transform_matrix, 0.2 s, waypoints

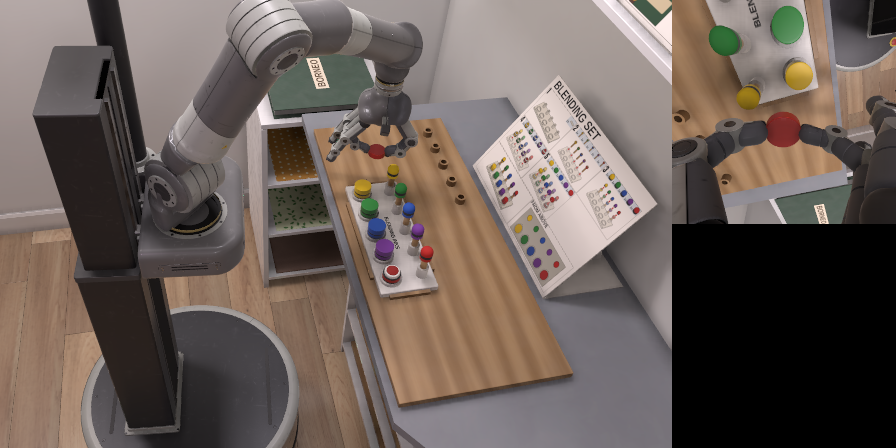R 468 166 126, -2 1 -100, -98 22 2, 32, tips 0 -29 157, 30 99 175, 0 26 159, -30 101 174. Base. Camera 179 -943 1098, 13 67 -73, 99 -12 7
matrix: -0.220 -0.975 -0.022 0.468 -0.976 0.219 0.009 0.166 -0.004 0.024 -1.000 0.126; gripper: 0.032; thumb: 0.000 -0.029 0.157; index: 0.030 0.099 0.175; middle: 0.000 0.026 0.159; ring: -0.030 0.101 0.174
base: 0.000 0.000 0.000

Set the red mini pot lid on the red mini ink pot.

matrix: -0.337 -0.941 -0.033 0.467 -0.942 0.337 0.009 0.115 0.003 0.034 -0.999 0.142; gripper: 0.017; thumb: 0.000 -0.017 0.152; index: 0.030 0.095 0.176; middle: 0.000 0.007 0.151; ring: -0.030 0.098 0.175
